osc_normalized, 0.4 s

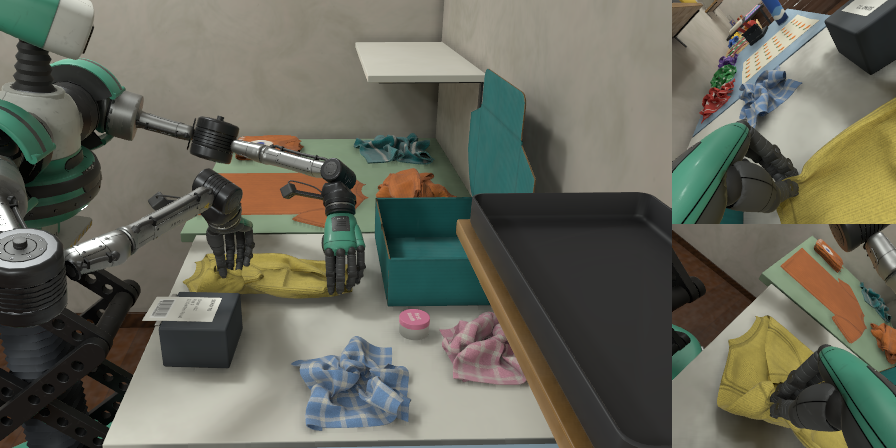R 393 -92 874, -1 0 -100, -2 100 0, 0, tips 16 41 126, 22 52 126, 5 50 126, -13 47 121, -28 49 109. L 602 -88 832, 0 -13 -99, -4 99 -13, 0, tips 16 -39 125, 22 -53 126, 6 -52 127, -13 -47 122, -28 -49 110. Base. Camera 582 -1148 1418, 2 92 -40, 100 -2 0

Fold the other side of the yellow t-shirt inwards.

[0.004, 0.150, 0.091, 0.000, 0.000, 0.000, 1.00, 0.000, 0.000, 0.000, 0.000, 0.000, 0.000, 0.000, 0.000, 0.000, 0.000, 0.000, 0.000, 0.000, 0.000, 0.000, 0.002, 0.057, 0.033, -0.132, -0.003, 0.000, 0.99, 0.000, 0.000, 0.000, 0.000, 0.000, 0.000, 0.000, 0.000, 0.000, 0.000, 0.000, 0.000, 0.000, 0.000, 0.000, 0.000, 0.000, 0.000]
